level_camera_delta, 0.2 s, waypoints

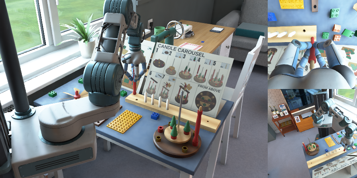R 7 632 1229, 0 100 0, -18 0 98, 11, tips 0 -16 156, 16 0 157, 0 15 157, -15 0 156. Base. Camera 757, 0 50 87, 100 0 0

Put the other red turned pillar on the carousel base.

R500484500500500500489t500519489i472500482m500471481r527500482 B500500500
